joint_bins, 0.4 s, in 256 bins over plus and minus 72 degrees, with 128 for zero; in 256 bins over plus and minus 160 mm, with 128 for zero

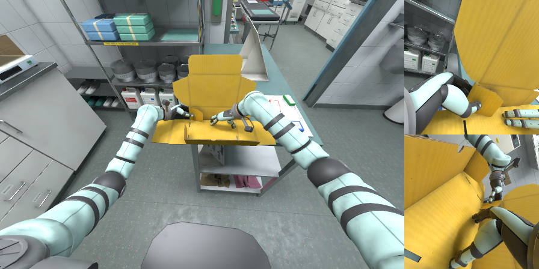R joints 59 26 -36 78 87 -79 -23, 586 -33 872, 26 -2 -96, 12 99 1, 81, tips 13 -11 103, 18 91 103, 4 90 105. L joints 39 21 -5 79 82 -66 61, 623 115 898, 1 -92 -38, -97 -10 22, 8, tips 13 -28 103, 18 -47 104, 3 -48 104. Torso joints 226. Base. Camera 147 9 1344, 62 8 -78, 11 -99 -2

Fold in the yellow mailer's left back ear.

128 128 128 128 128 128 128 233 128 127 128 128 128 128 128 128 128 124 137 133 131 139 122 125 117 128 142 129 128 111 129 128 112 129 128 128 128 128
